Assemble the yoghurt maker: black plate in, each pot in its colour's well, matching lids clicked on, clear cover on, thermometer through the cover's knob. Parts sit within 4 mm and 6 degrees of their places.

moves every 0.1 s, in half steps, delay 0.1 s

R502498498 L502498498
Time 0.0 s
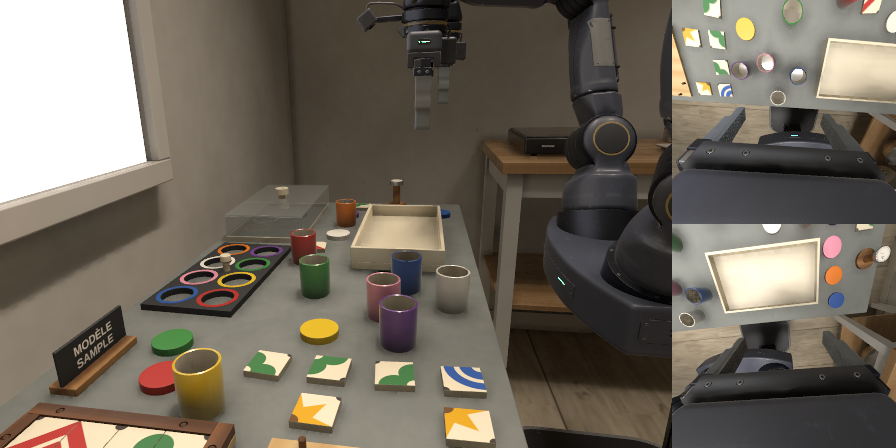C516 R561508517500600500521500598110e639452526 L534513434500600500521500598110e594451385

B503503500
B510512501
R500500498 L500500498 B521524502
B530535504
B536543504
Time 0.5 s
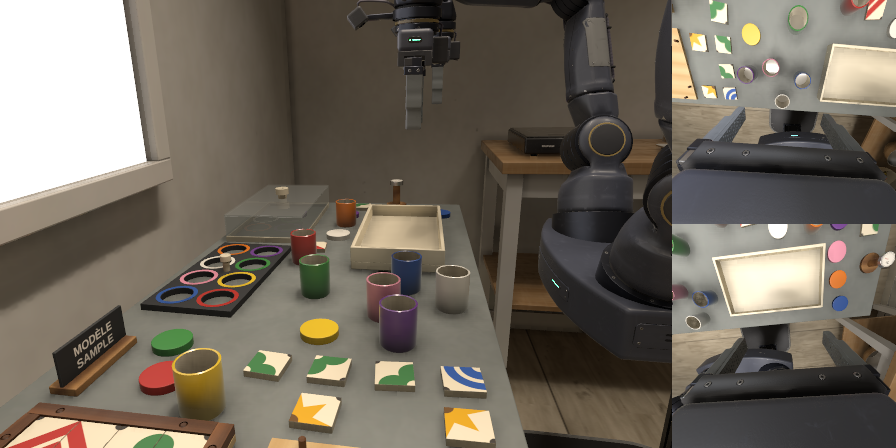C516 R552508510500600500521500598110e629452519 L526512427500600500521500598110e586451378

B538546504
B538545504
B535541504
B528533504
R504498500 B518521502
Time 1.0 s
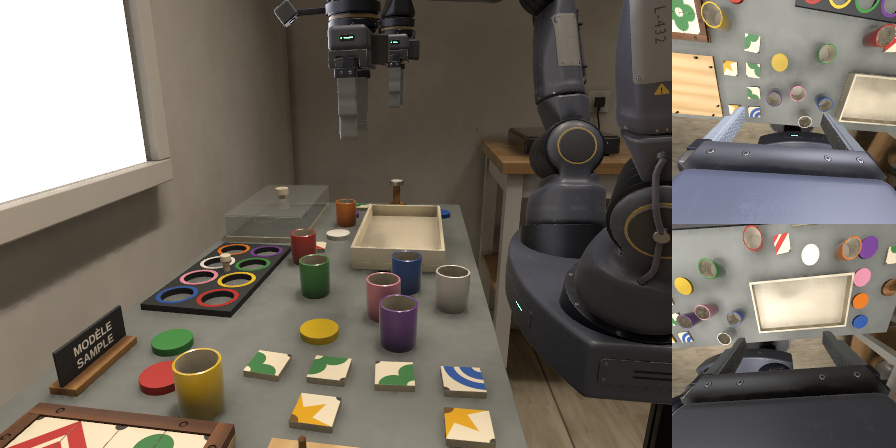C516 R528508491501600500519500598110e606452502 L502513407500600500519500598110e565451360

B508509501
hold
hold
hold
hold
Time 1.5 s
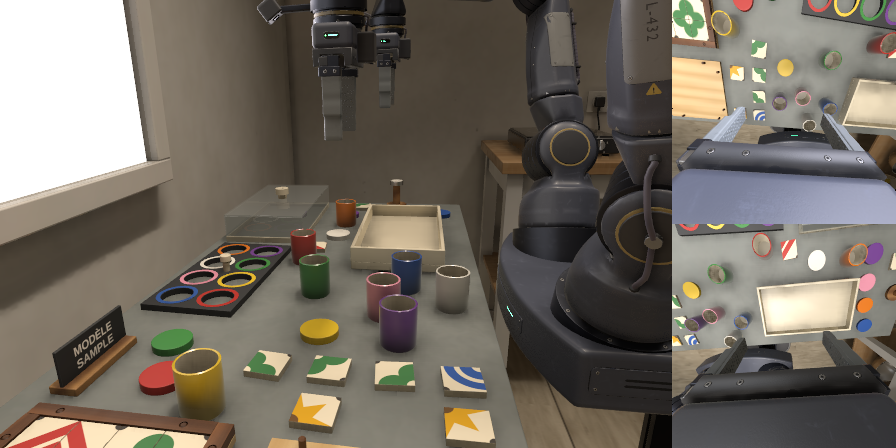C516 R526508490500600500519500598110e604452500 L501512406500600500519500598110e563451358

hold
hold
hold
R485498494500500502460 L508498505500504502464
R463500490502500504460 L513500509502512502500
R429502482501500506460 L518502516502522504500
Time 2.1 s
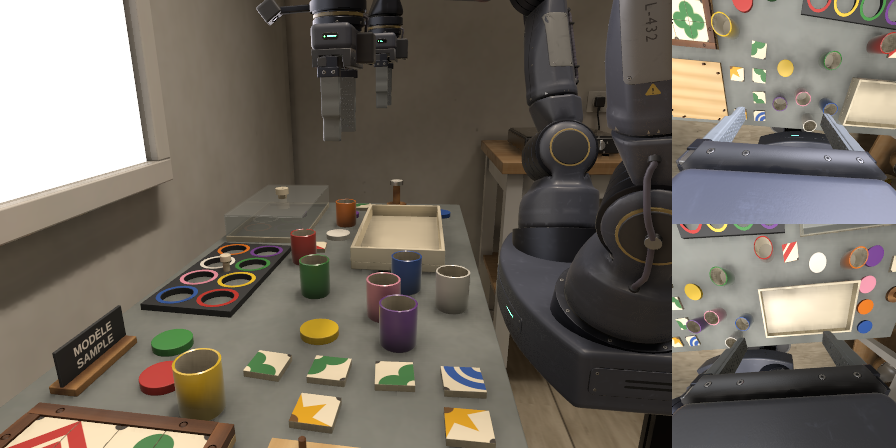C516 R522508489499600500519500598102e600452500 L502513407499600500522500597110e563451357

R404502476503500510460 L522504520502528504500
R388506472503502512460 L524508525501534506500
R383510469502502514473 L526512525503536506500
R384516472502502514500 L526518525503536506500
R386522472502500514500 L528528523504532504500
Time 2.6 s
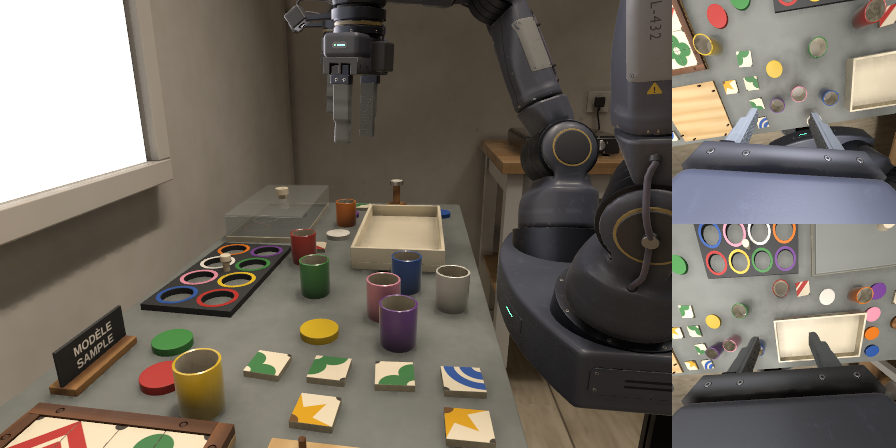C516 R495510482490599503520500598060e577456498 L507516413495600503549500587074e566451356

R386530472502500514500 L533554528502520502500
R386538472502500516500 L537580532
R390548474504502519500 L533598530
R396556477504502519500 L526602523
R404566478502500516500 L519604514
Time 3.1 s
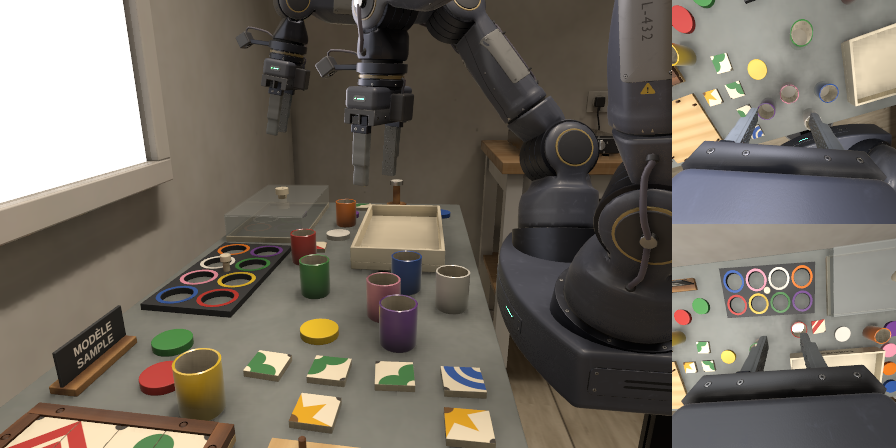C516 R466521476477597505521500598046e556466491 L515536420494600504557500582074e563451359

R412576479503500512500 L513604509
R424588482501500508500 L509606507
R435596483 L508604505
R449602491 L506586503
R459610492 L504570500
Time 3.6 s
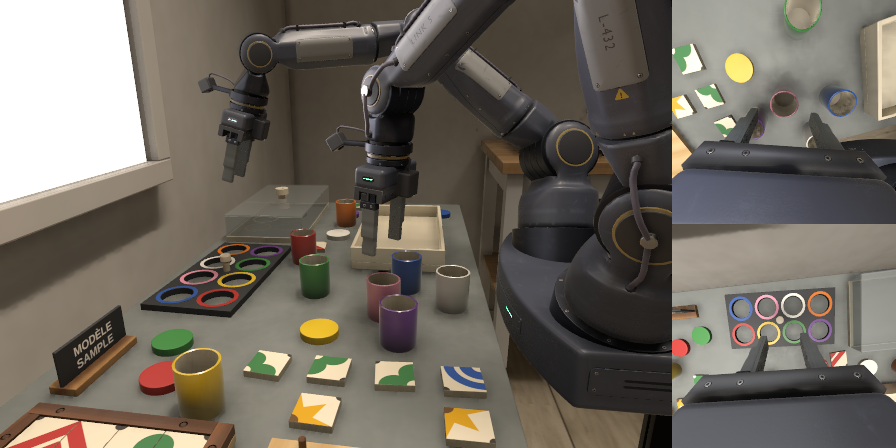C516 R447544471472596506521500598046e540481485 L517562422495600504557500582074e553454368

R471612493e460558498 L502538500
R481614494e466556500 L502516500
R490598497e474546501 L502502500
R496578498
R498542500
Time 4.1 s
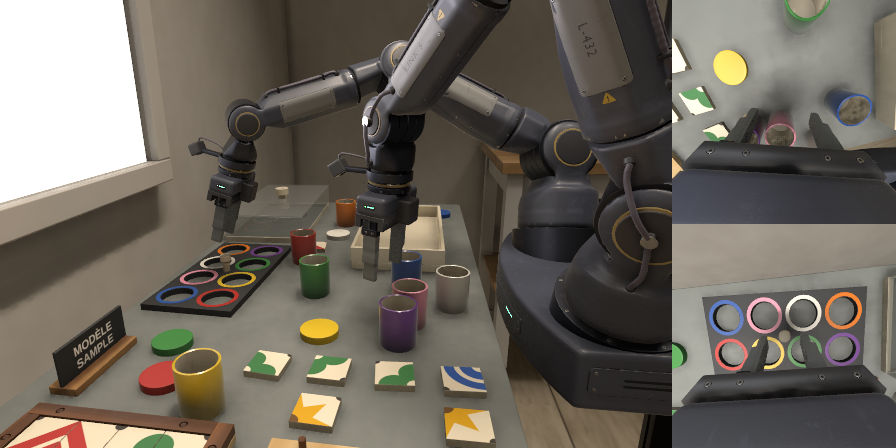C516 R442570470472596506521500598046e532493485 L517568422494600504557500582074e550455371

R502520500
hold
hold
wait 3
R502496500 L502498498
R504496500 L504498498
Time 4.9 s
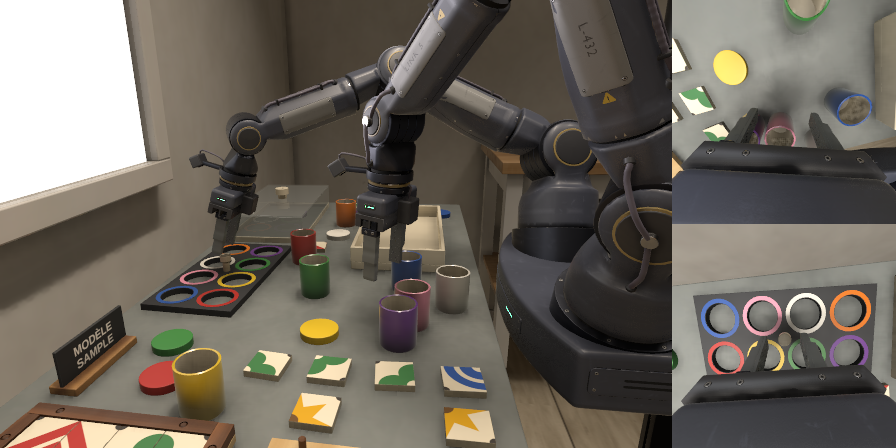C516 R442573470471596506521500598046e532494485 L517568422494600504557500582074e550455371

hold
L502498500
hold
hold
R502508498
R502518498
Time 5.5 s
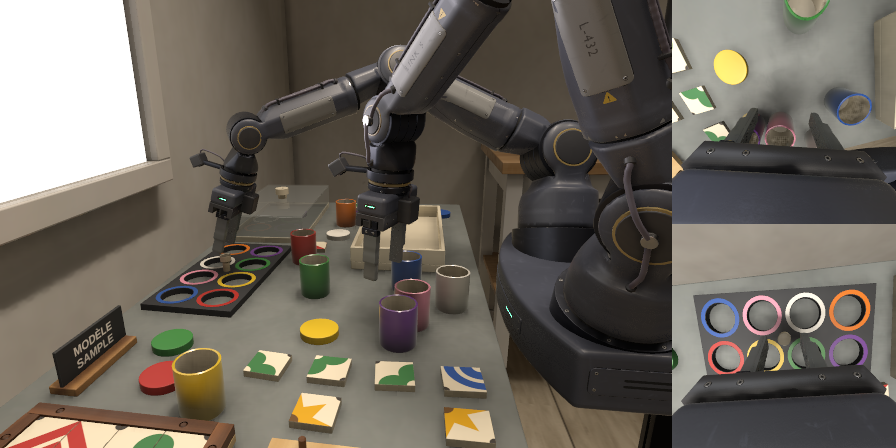C516 R442573470471596506521500598046e532493485 L517567422494600504557500582074e550455370

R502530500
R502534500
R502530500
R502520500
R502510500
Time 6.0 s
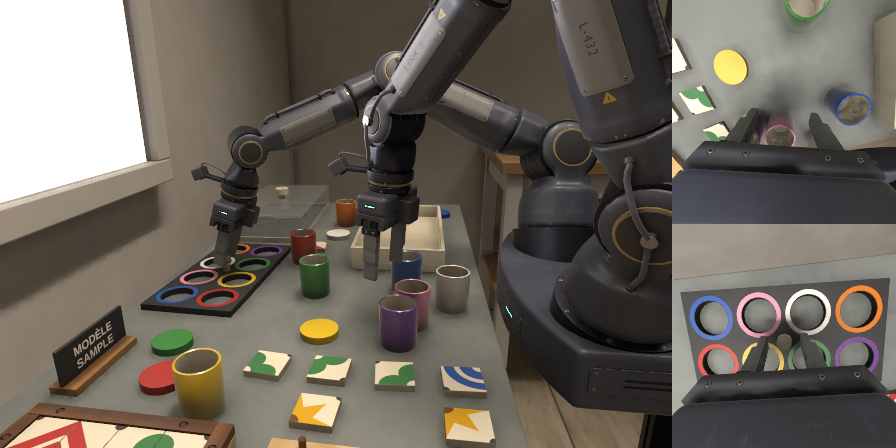C516 R442580470471596506521500598046e530497485 L517567422494600504557500582074e550455370

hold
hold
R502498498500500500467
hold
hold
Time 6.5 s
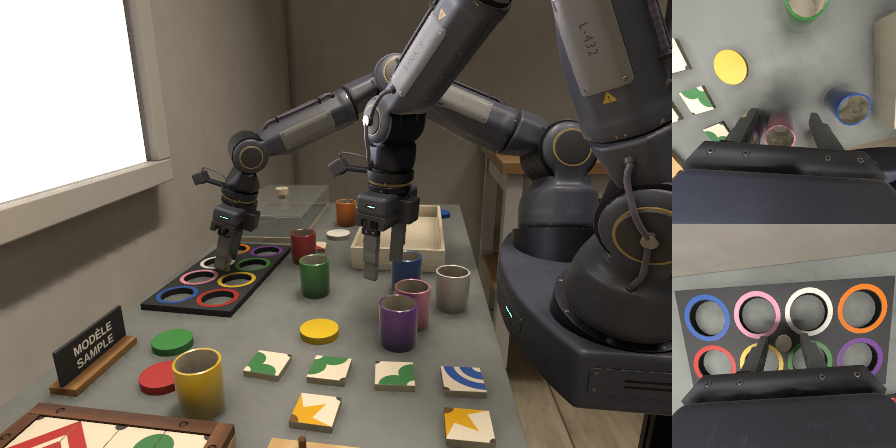C516 R442581470471596506521500598037e530497485 L517567422494600504557500582074e550455370

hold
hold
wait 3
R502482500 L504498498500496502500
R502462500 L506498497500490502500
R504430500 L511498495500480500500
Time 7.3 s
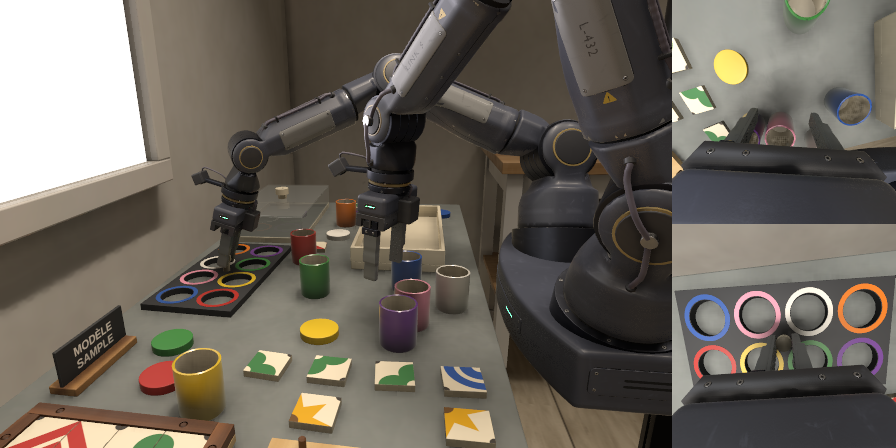C516 R442580470472596506521500598021e531496485 L517567422494600504555500583074e551455371

R510406501 L513500493500470500500
R521394508 L513500491500466500500
R539404514 L513500489500464500500
R567440527 L515498490500462500500
R591476538e565434549 L515498490500462500500
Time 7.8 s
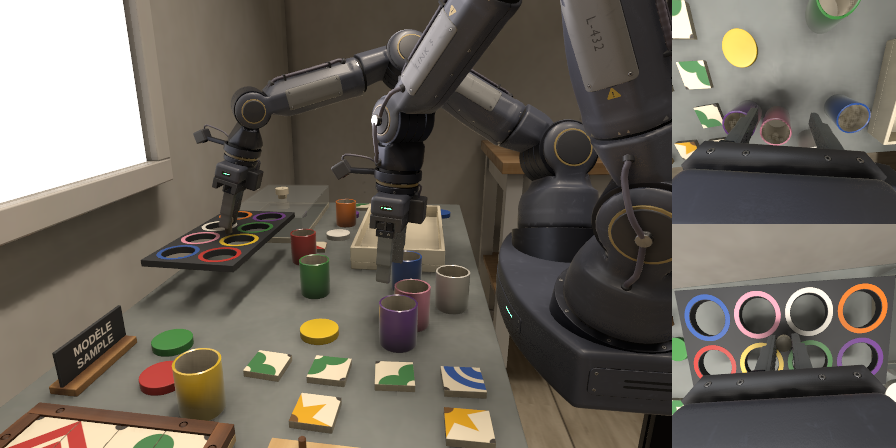C516 R448558472471596506521500598021e540481488 L520568420493600502531500595074e554453372

R606496547502500498500e573438554 L515498490500462500500
R606500545 L515500492500464500500
R604500543500500498500 L513500489500464500500
R606500543500500496500 L515498490500464500500
R604500543 L515498490500464500500
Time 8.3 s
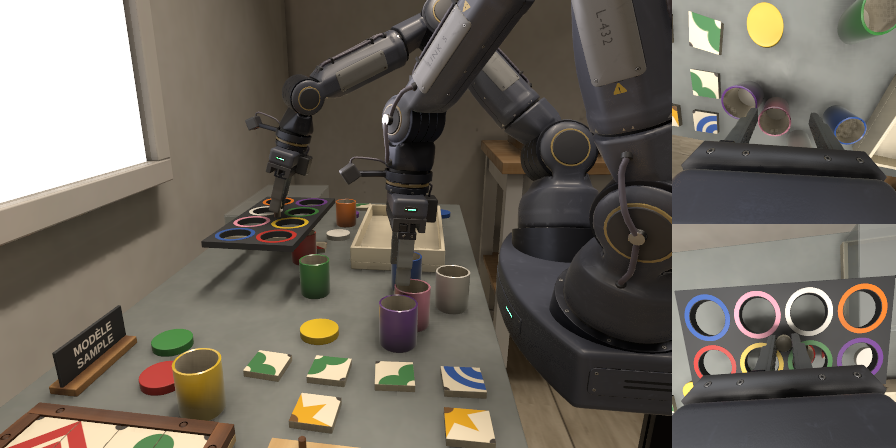C516 R474557483472596506521499598021e561466500 L523567417493600500497500600074e558452372

R606500543 L515500490500462500500
R608500544500498498500 L513500489500462500500
R606498543 L513498489500464500500
R604500543 L513498491500470500500
R604500543500500496500 L511500493500478500500
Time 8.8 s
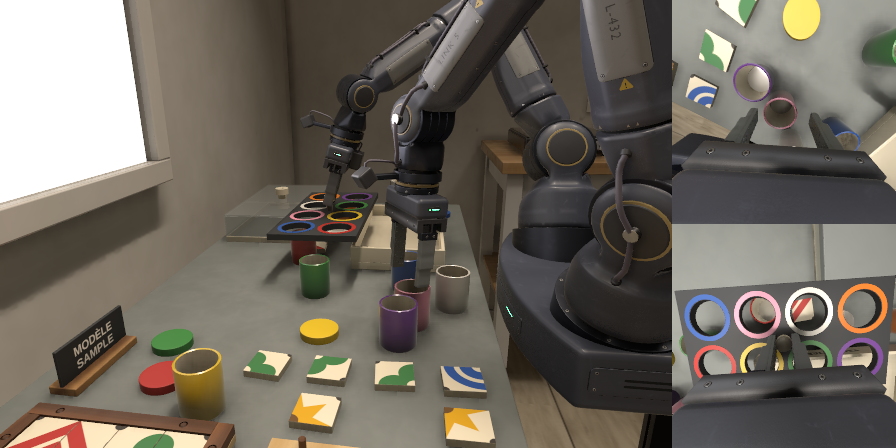C516 R500557494473596506519499598021e583457504 L526567415493600498466500594074e561451373

R606502543 L507500495500486500500
R606502543502498496500
R606506543502498496500 L502498498
R602508541
R581516533500498496500 L502500498500500502500
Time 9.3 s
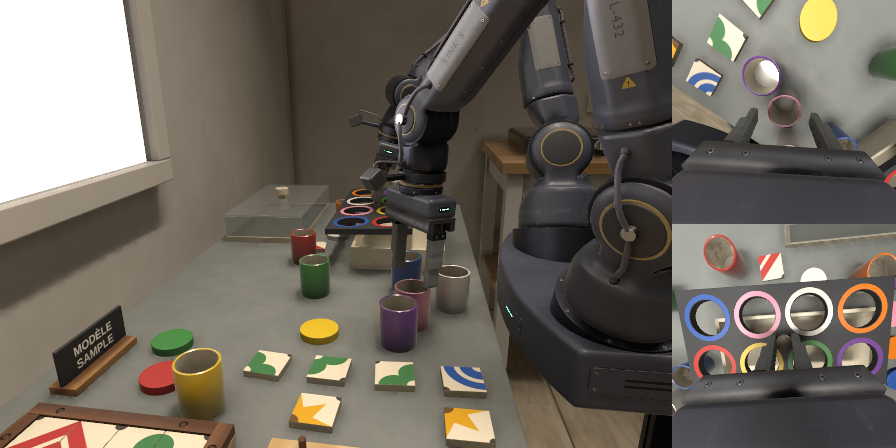C516 R527559505476597507518498598021e605452502 L528567414494600497458500591074e561450373

R556522522503498494500 L500500498
R531518511
R512508503
hold
hold
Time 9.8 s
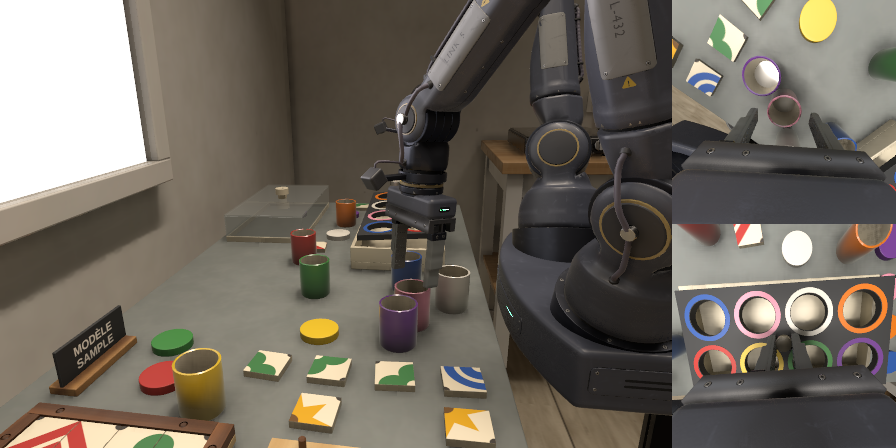C516 R537563510478597508517496598021e607452501 L527567414493600497457500591074e562450373

hold
R500508498 L502508500
R498518498 L502518500
R496518496 L500530498
R493510493 L500534498
R495510493500500504500 L502530498
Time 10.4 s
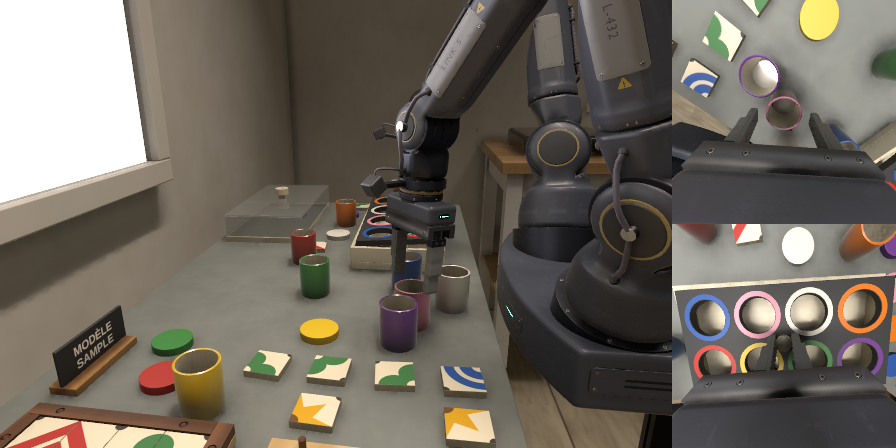C516 R537566509478597508517496598021e604453503 L527572414493600497458500591074e558452378

R500518498497500506500 L504522498500500500476
R504530500497500508500
R506536501497500508500
R506532501497500508500
R504522500497500506517
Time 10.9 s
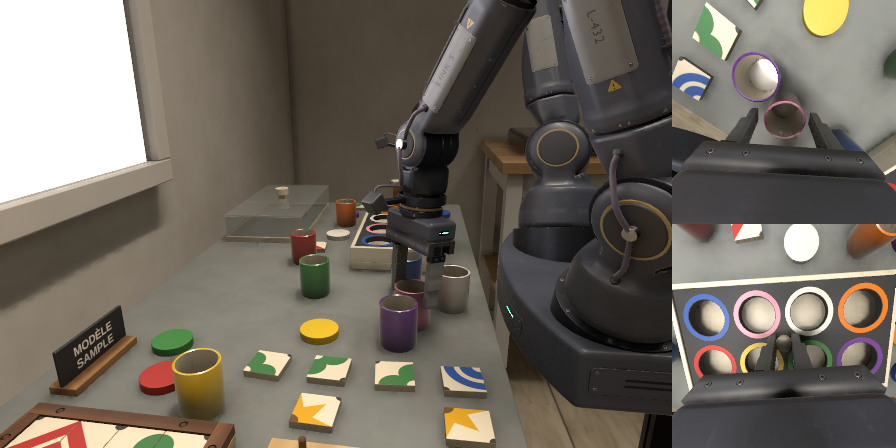C516 R537573509473596506517499598021e599454505 L527576414493600496458500591058e557453380

R502510498
hold
hold
hold
L500500500
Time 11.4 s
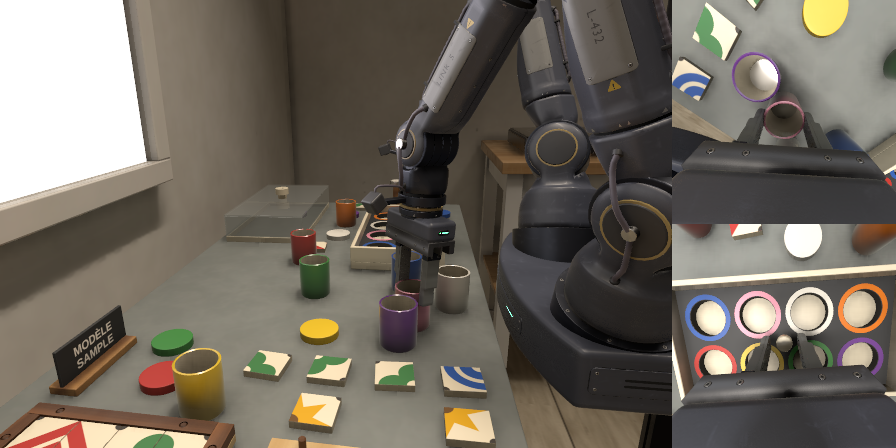C516 R537576509471596505517500599038e598455506 L527576414493600496458500591053e557453380

hold
hold
R502482500 L500482498
R502464502500500500536 L502462502
R495436510500502500500 L502430514
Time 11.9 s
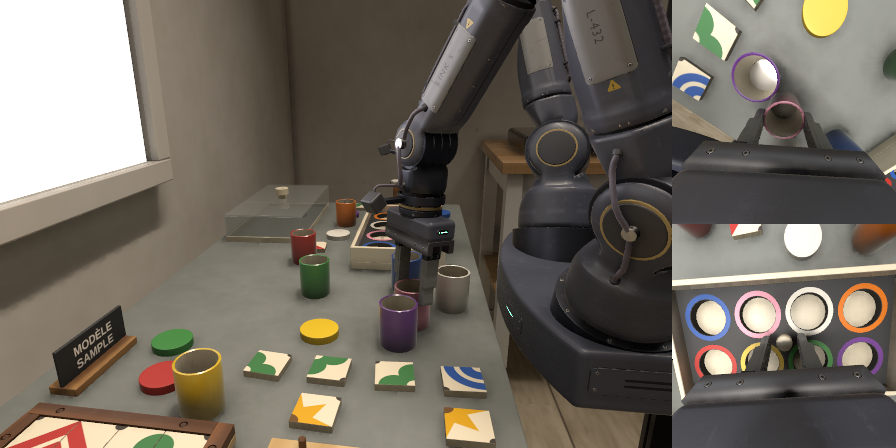C516 R537574509471596505517500598038e601454504 L527574414493600496458500591053e559452378

R484422522498504498500 L501410532500502500500
R463442548497506494500 L499416562502514500500
R444474574497510490500 L498436590504526500500
R436500590497512488500 L496464610506530501500
R434504593497514488500 L498482616506530501500
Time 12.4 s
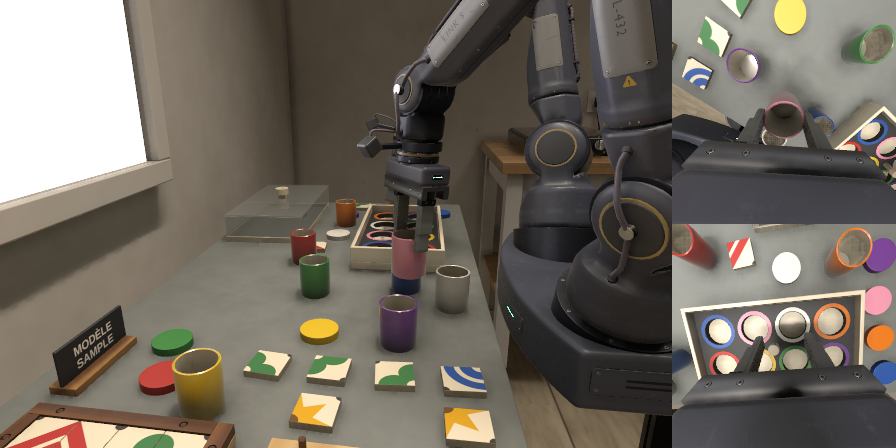C516 R528561521477597505523501597072e599455506 L527556429492600499469499595053e562450377

R436504592495514487500 L499494619504526500500
R436506588496516485500 L499500619504520500500
R438510588496518483500 L499502621504518500500
R441514582496522481500e415564545 L497502618506520503500
R457518562496520481500 L498502616506522503500
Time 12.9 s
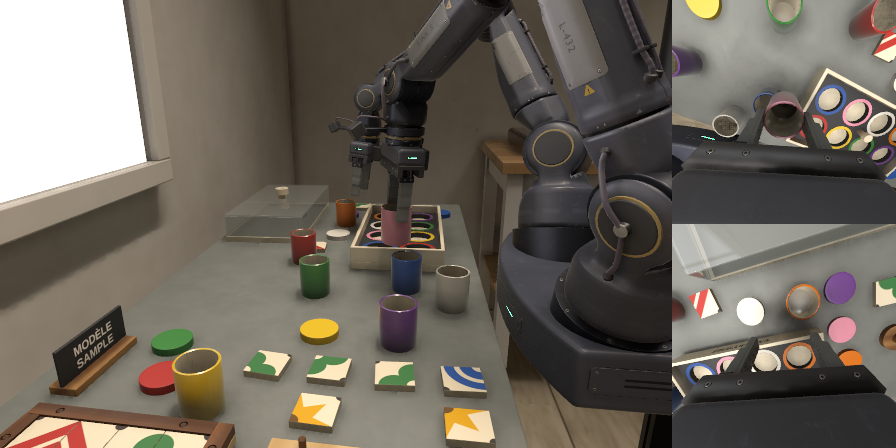C516 R512564545491600502537502593074e578467518 L526555460493600504489496599053e556457398

R474518539498516486500 L500504617506524501500
R488512517499510492500 L500506617506528501500
R495504506500504498500 L498510614506532503500
R500500500 L499516602506536503500
L499522586508536503500
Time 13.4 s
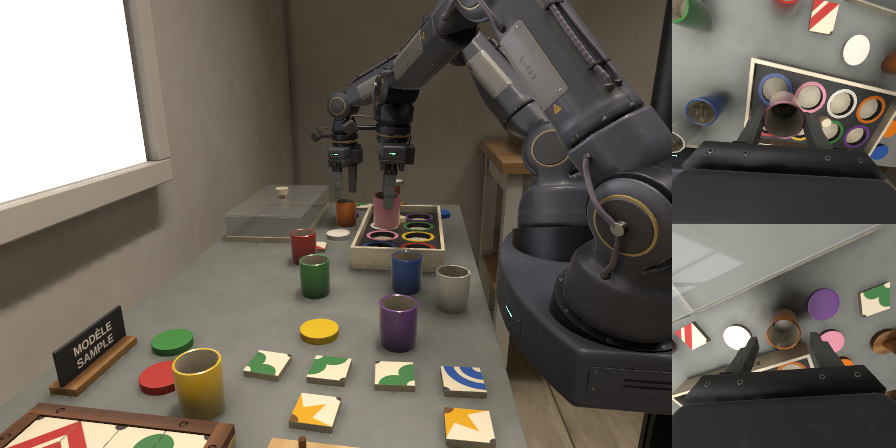C516 R507568552500600500546500589074e570474521 L526557490493599509513492599053e551470418

L498532552506526501500
L499540526504516500500
L501532508
L502514500
hold
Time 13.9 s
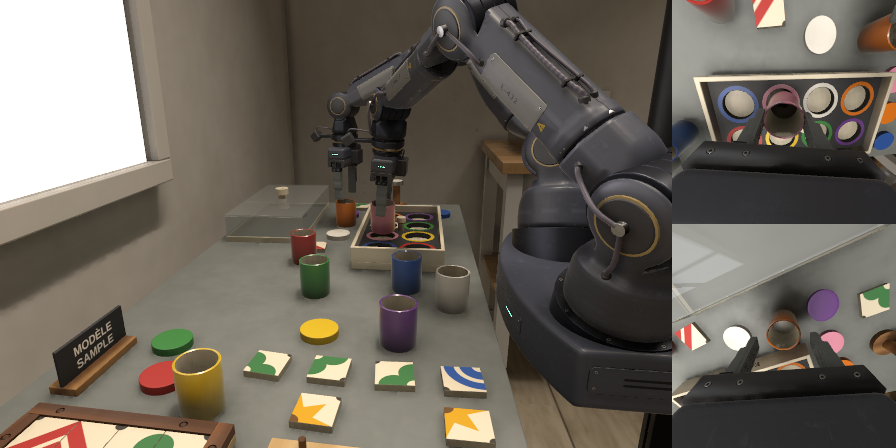C516 R507568552500600500546500589074e570474521 L526566501495599513530489595053e549476423

hold
hold
L500498498
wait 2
R502498496
L500498496
R500498496
hold
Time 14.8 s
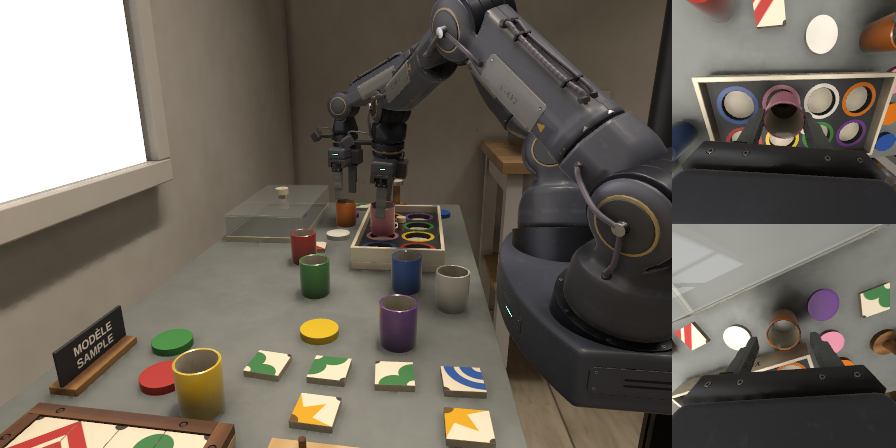C516 R507568552500600500546500589074e570474521 L526566501495599513530489595053e548476423

hold
hold
R502506498 L502508496
R502516498 L502516496
R502530498 L501518492
R502534496 L499508490
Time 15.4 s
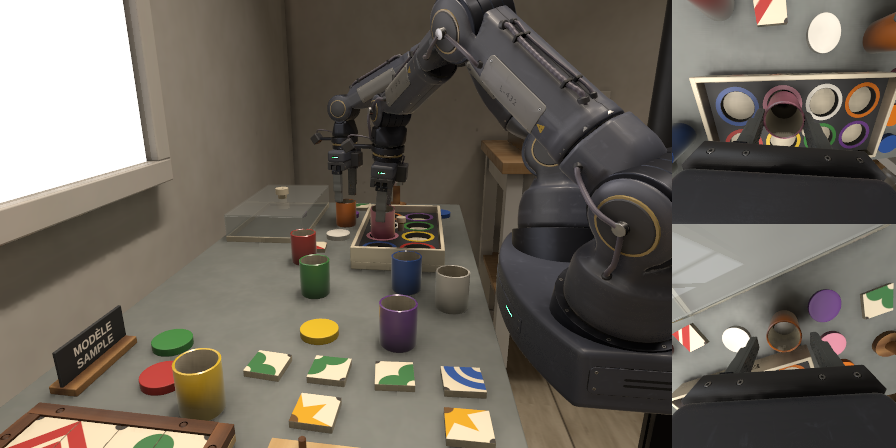C516 R507571552500600500546500589074e569475522 L526569500495599513530489595053e548477424

R502532496 L499504492498500502500
R500520498500500500476 L500504498492500503500
R500508498 L504506504483500504500
L505506509479500504512
hold
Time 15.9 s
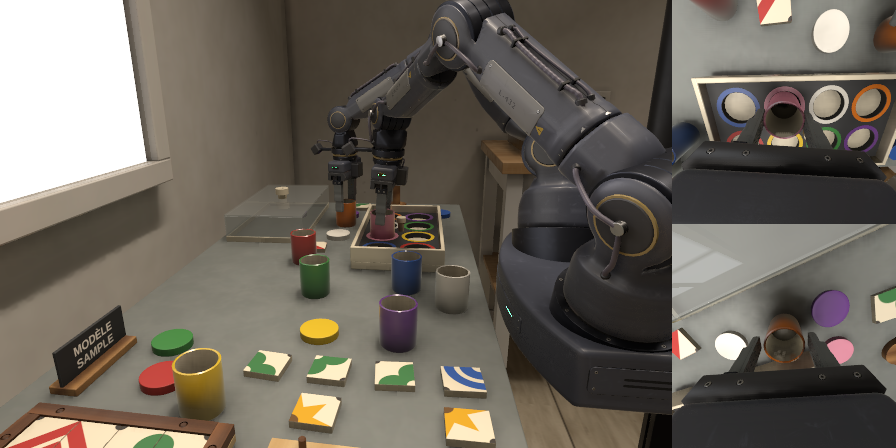C516 R507576552500600500546500589054e568477523 L526570501493600504530499595053e550481429

hold
L502498498500500500500
hold
hold
hold
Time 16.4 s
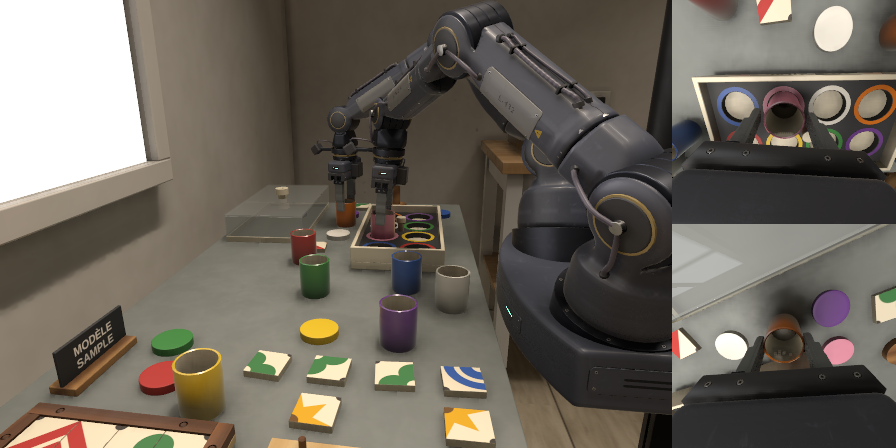C516 R507576552500600500546500589054e568477523 L526570501492600502530501595065e551482430

hold
R502488498 L500484498
R502476498 L500466498
R502456498 L501436494
R507438495 L503420486500502500508
R517426490 L504424458500506500500
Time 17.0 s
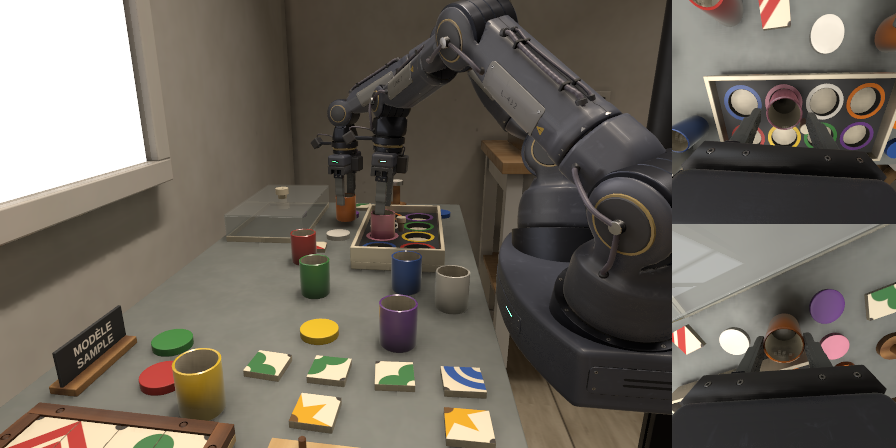C516 R507569552500600500546500589054e570474521 L526559500492600502530500595065e552478427

R530428483502500500500 L508448428498510498500
R551446475506500499500 L508472404498512498500e489442418
R568472467508500497500 L511492395498512496500e489448416
R578492464508500497500 L512504391498512496500e493454417
R580502464508500499500 L512508391498514496500
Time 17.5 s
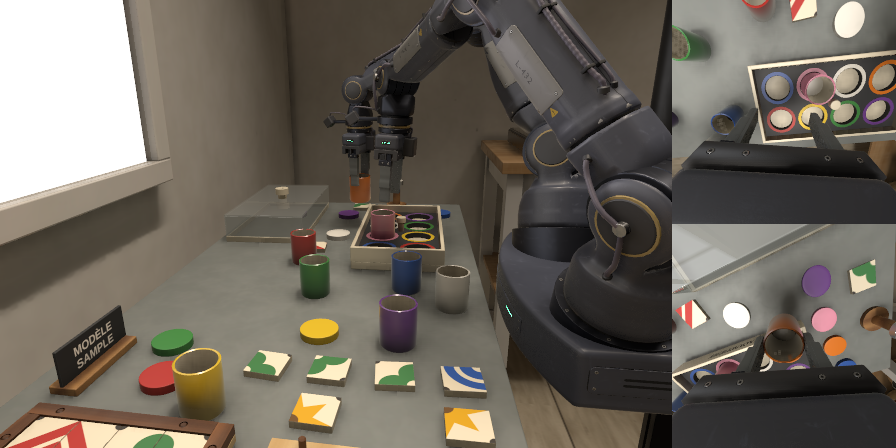C516 R520558546501600505546495589054e583463514 L528553478495600502539500592073e551464407

R578510464510500499500 L512514391498516496500
R568518467510500497500 L511520395496518496500
R545528479 L509534396496522496500
R519534490502500498500 L510544409497522494500
R506526499 L507550430498516496500
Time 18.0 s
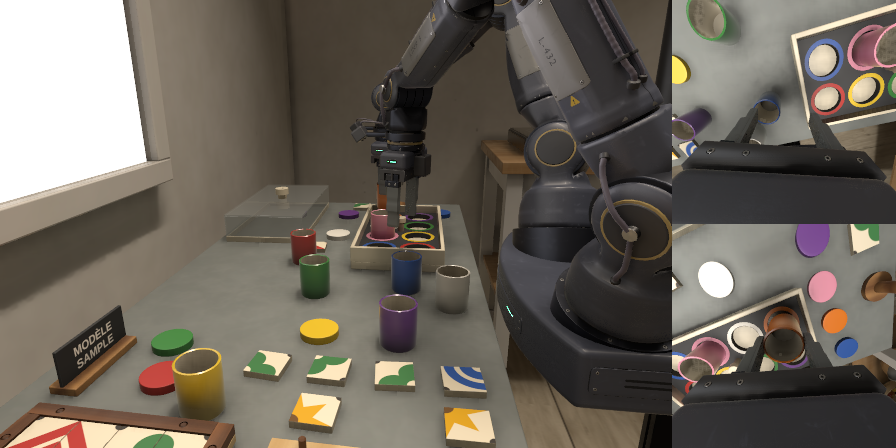C516 R534564539502599511545489588054e590458510 L530560452499600501555500584073e549457390

R502512498 L505550456
L504534480
L503514494
R500498498
hold
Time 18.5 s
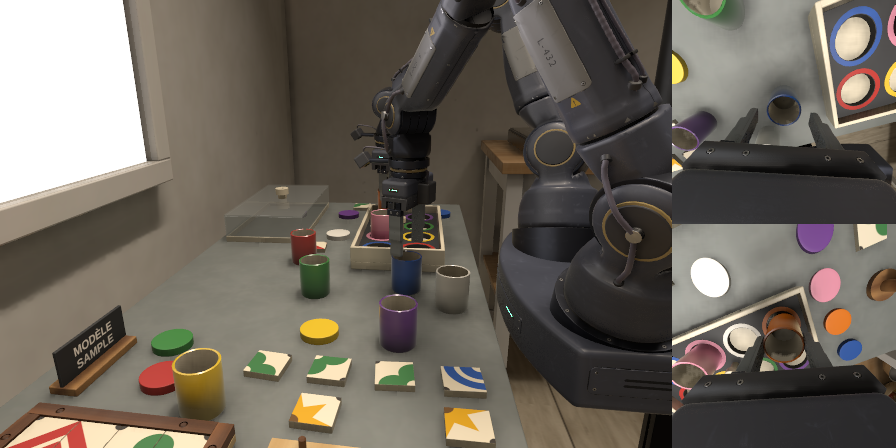C516 R534566539503599511545489588054e589459511 L530568447500600500557500582073e548458389

L500500498
hold
R502498498
R500508498 L502506498
R500516496 L502518498
R501516492 L500530498
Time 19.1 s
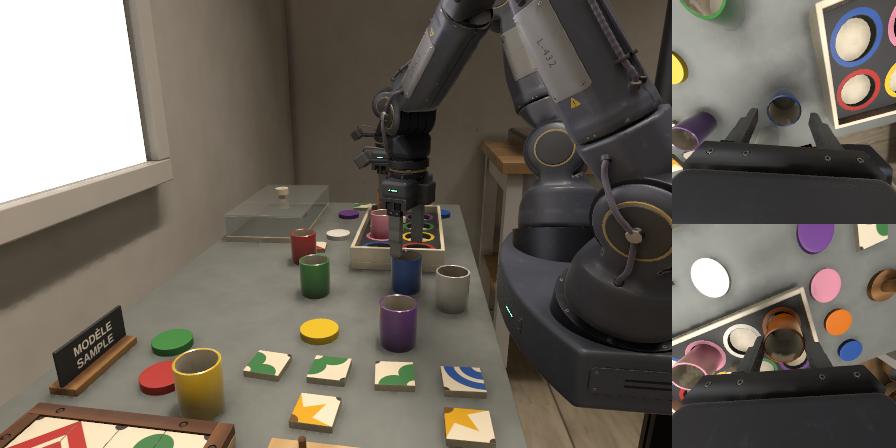C516 R533567539503599511545489588054e588459511 L530569447500600500557500582073e547459390

R499508490 L500534498
R499504494498500502500 L502530496
R500504498492500503500 L502522496500500500477
R502504504483500504500
R503504506479500504511
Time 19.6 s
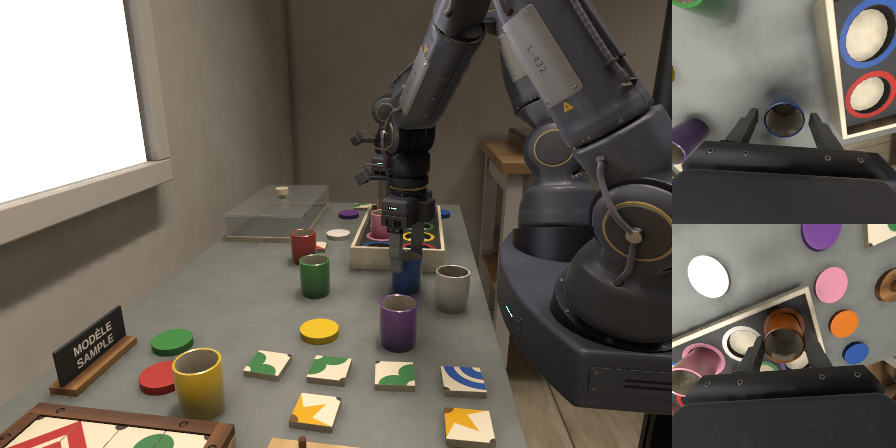C516 R533570539501600508546492589054e588460513 L530576446500600500557500582073e545461394

R504502504488500503500
R502498502496500502500
hold
hold
L502500498500500500496
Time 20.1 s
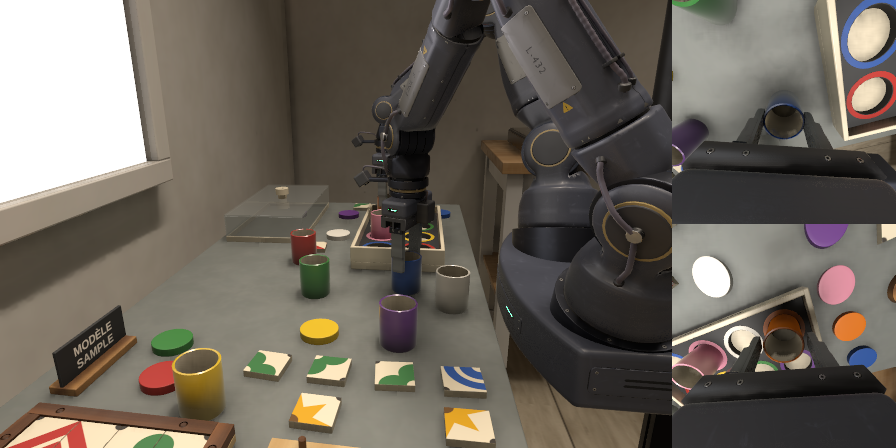C516 R534571540500600500546500589065e588461514 L530576446500600500557500582054e545461394

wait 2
R502488496 L502486498
R502472496 L500470502
R503444494 L497444512
R505426492 L493426525
R512426483500494500500 L488428553504500498500
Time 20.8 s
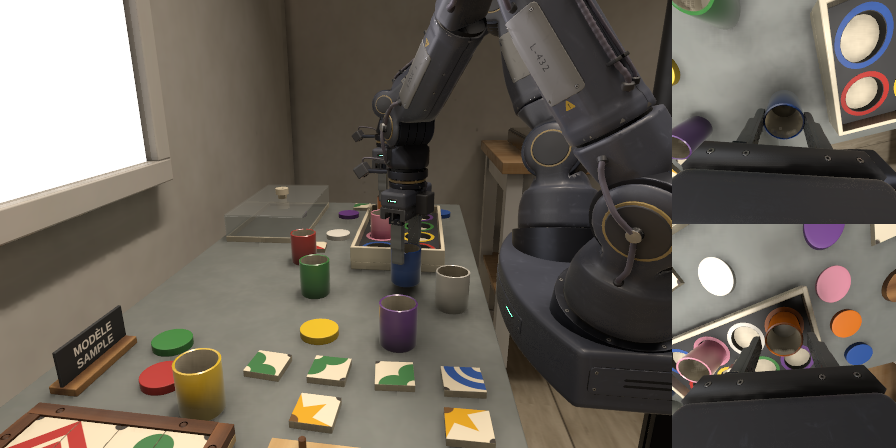C516 R534563540500600500546500589065e593458511 L530569448500600500557500582054e547459390

R517442476500488500500 L482444576510500499500
R515464475500482500500 L476464592512500499500
R512484479500482500500 L475480598512500499500
R507496487500488500500 L475498598510500497500
R505498492500494500500 L476512592510500499500
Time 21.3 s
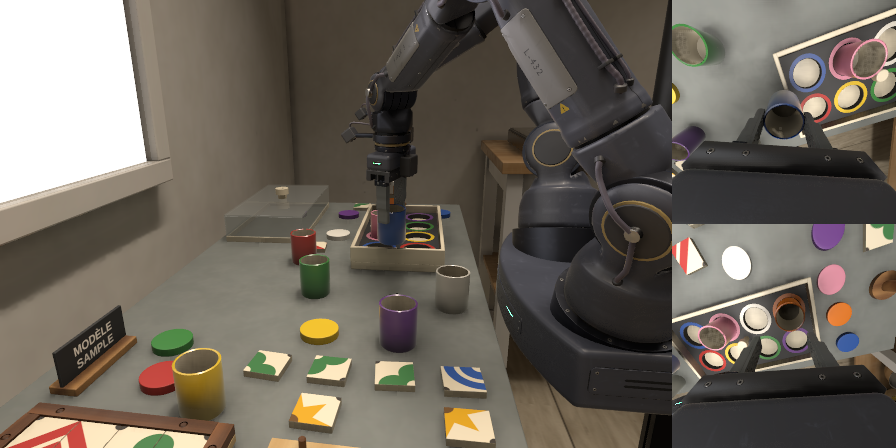C516 R537553535500600500535500594065e599455507 L524558469501600508557493582054e544464400

L483530561
L495542528504500500500
L499534506
L500516498
hold
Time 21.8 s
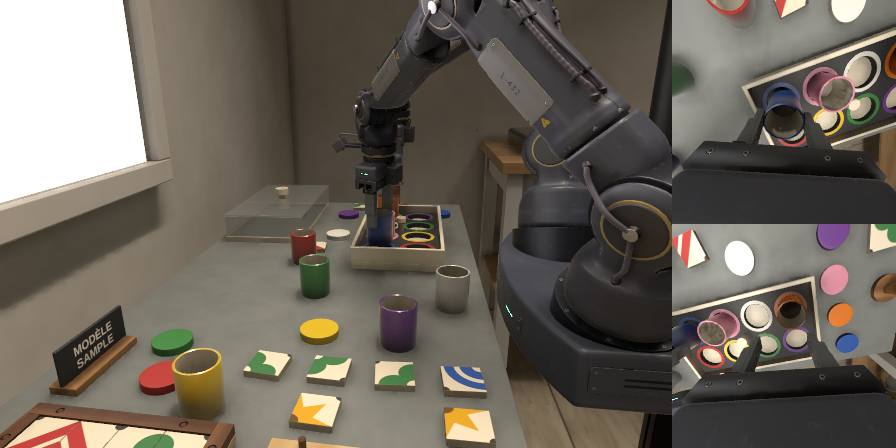C516 R537553535500600500533500594065e599455507 L522566481502599511557489581054e541470408

hold
hold
L500508498
L500518496
L499518492
L499508490
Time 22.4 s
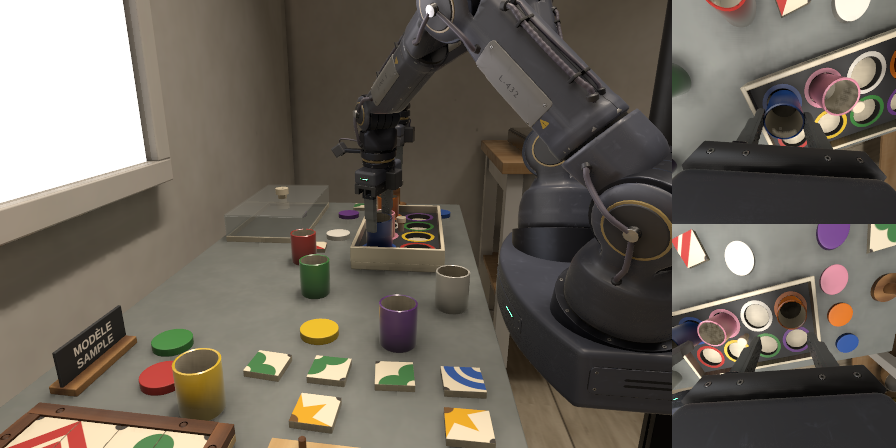C516 R537553535500600500533500594065e599455507 L521569480502599511557490581054e540471409

L501504492498500502500
L502504498492500501500
L504506502484500502500
L503506506479500504512
L504504504485500504500
